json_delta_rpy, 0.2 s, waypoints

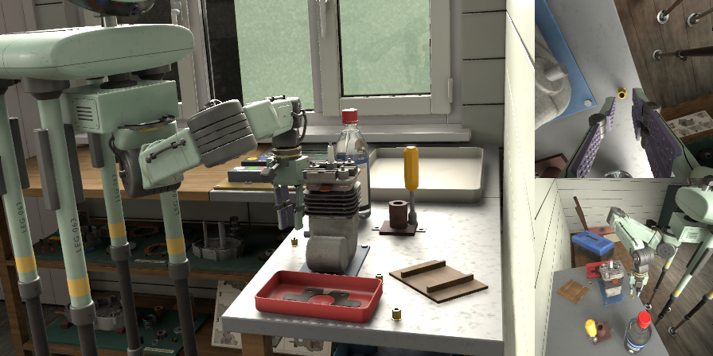R 410 236 60, 0 0 -100, -100 -4 0, 23. Base. Camera 1313 -813 536, -65 71 -26, 75 66 -8

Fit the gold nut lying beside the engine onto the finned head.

{"arm": {"position": {"x": 3.5, "y": -0.7, "z": -5.2}, "rotation": {"roll": 0.2, "pitch": 0.2, "yaw": -0.5}}, "base": {"forward": -0.1, "left": 0.0, "turn_left": 0.0}}
